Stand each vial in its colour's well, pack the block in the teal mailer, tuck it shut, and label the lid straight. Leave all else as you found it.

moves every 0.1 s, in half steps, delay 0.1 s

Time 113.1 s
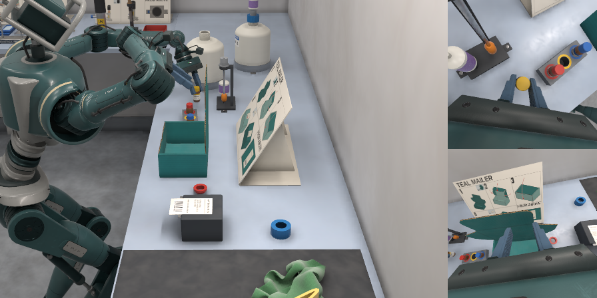C529 R472669658576564508510500400042e454638581 L471725773535587464428500430026e378675778

L489440419500542500500
L487452409500544500500
L484470404500544500500
L484484404500546500500
L486516420500546500500e529502478
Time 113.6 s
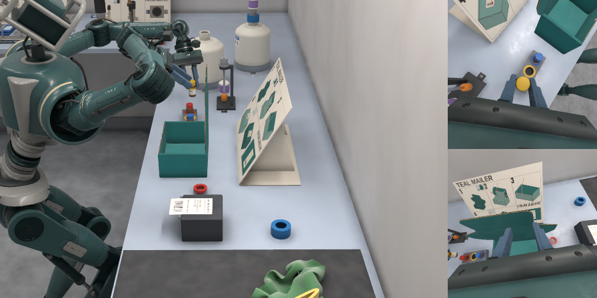C529 R472669658576564508510500400042e454638581 L468713749518587454407501464026e382669776

L488548442499544502500
L492570468497532501500
L498570490498516499500
L500542500
L501514503
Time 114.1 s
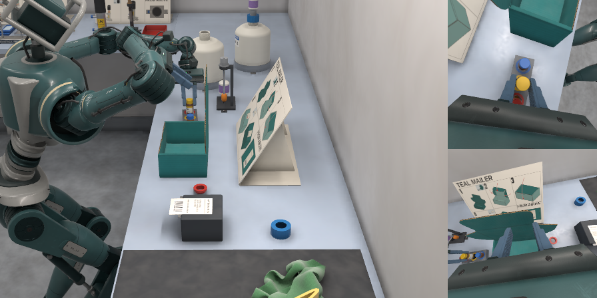C529 R472669658576564508510500400042e454638581 L466725739504586450400500492026e388675771

hold
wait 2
L498504499
L497508501
L497512501
L499512502
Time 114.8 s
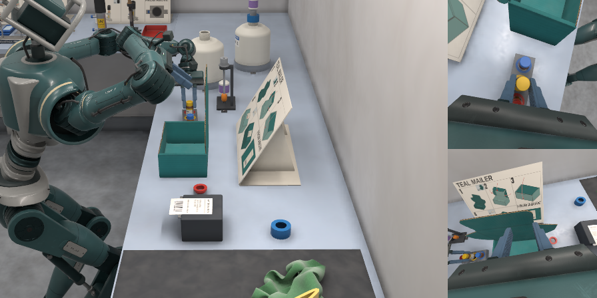C529 R472669658576564508510500400042e454638581 L466728739504587450400500492026e388676771

L500512500
L502510501
L500510500
L500512500
L500512500
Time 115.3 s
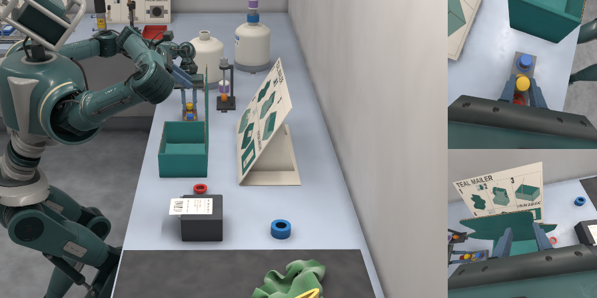C529 R472669658576564508510500400042e454638581 L466731739504586450400500492026e388677771

L500512500
L500510500
L500510500
L500512500502500501516
hold
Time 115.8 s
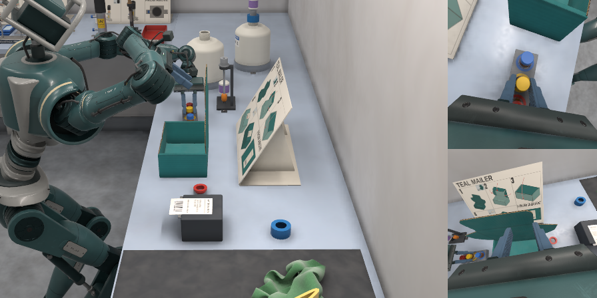C529 R472669658576564508510500400042e454638581 L466734739504586450400500492026e388679771

L500502500500500500500
hold
hold
hold
L500454500502500501538
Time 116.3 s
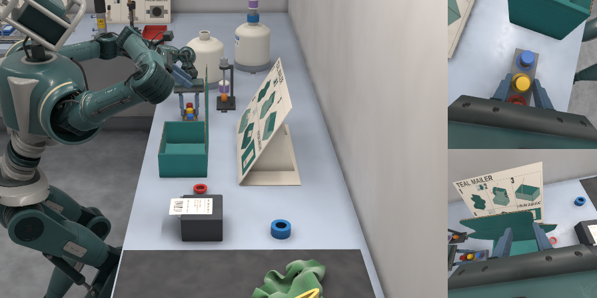C529 R472669658576564508510500400042e454638581 L466735739504587450400500492042e388679770

L500412500508500501500
L499406497530500502500
L498438499553500503500
L498500504565502506500
L498550510563502505500e532468461
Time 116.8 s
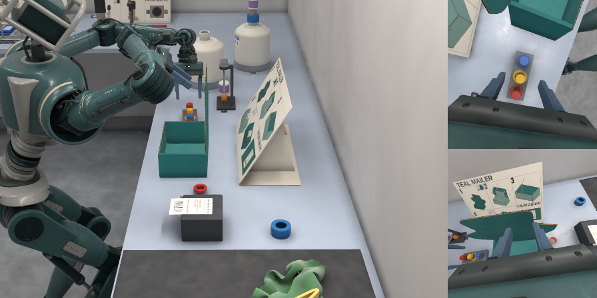C529 R472669658576564508510500400042e454638581 L465718739502597477400501492074e390666769

L499548508538500503500e520482474
L500516504e506494492
hold
L500500500500500500500
hold
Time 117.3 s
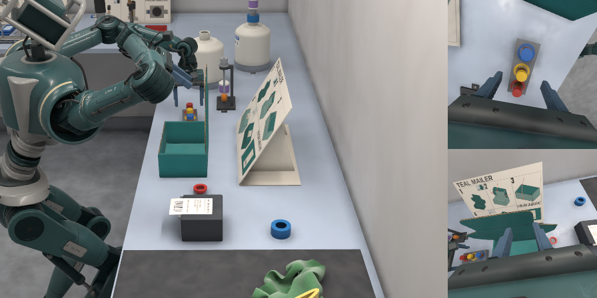C529 R472669658576564508510500400042e454638581 L465725741500600500400500492080e394661763

L500506500500500500497
L500540500500500500497
L499574502
L500580500
L500566500
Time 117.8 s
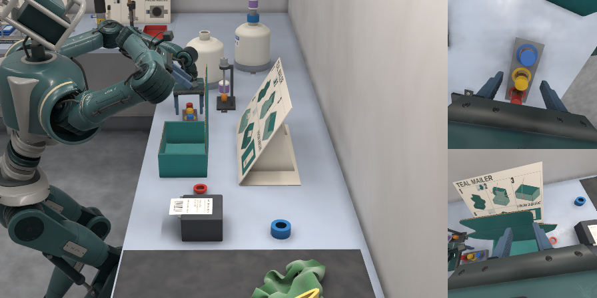C529 R472669658576564508510500400042e454638581 L465736741500600500400500492077e395666763

L500538500
hold
hold
L498498499500500500468
hold
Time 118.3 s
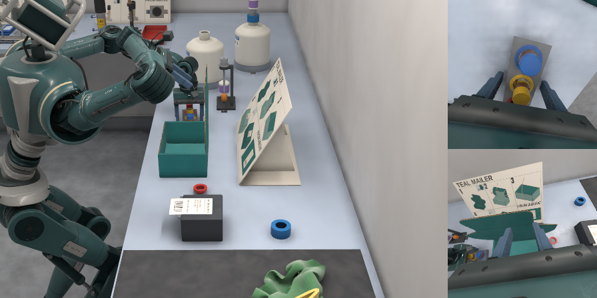C529 R472669658576564508510500400042e454638581 L465743741500600500400500492077e395671763

L500500500
hold
hold
hold
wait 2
L497460497
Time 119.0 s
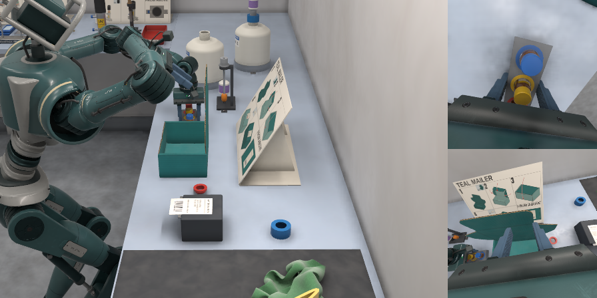C529 R472669658576564508510500400042e454638581 L465743741500600500400500492055e395670763

L490418493
L474402485
L456412475
L446422468e466444518
L442426467
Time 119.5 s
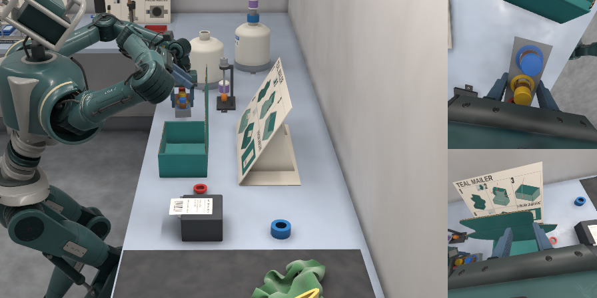C529 R472669658576564508510500400042e454638581 L458723736500600500400500492055e391660767

L441426466
L441426466
L439426465
L441426466
L441426464
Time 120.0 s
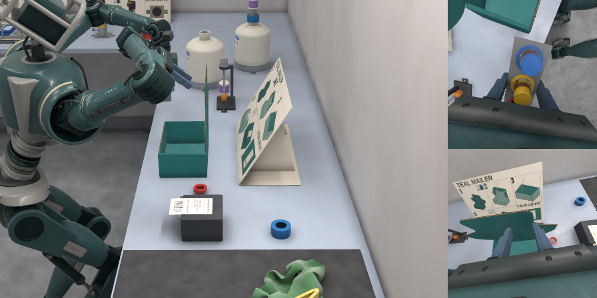C529 R472669658576564508510500400042e454638581 L444706728500600500400500492055e381648770

L441428464e468458497
L441426466e467456495
L441426466e469460496
L441424466e470460494
L446432468e473464491
